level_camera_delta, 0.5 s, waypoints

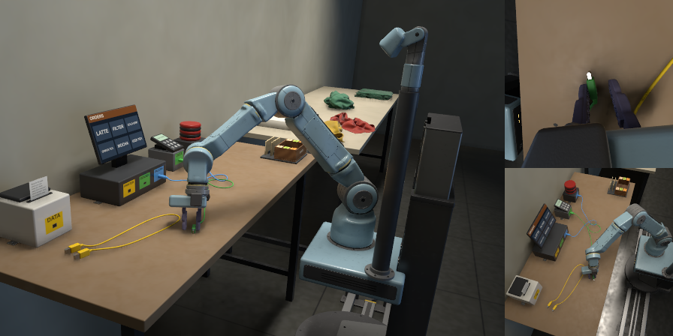R -130 567 1177, 2 94 -35, -100 0 -5, 27. Base. Camera 583, 2 31 95, 100 -6 0

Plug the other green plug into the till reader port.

R491471502501500483500 B500500500
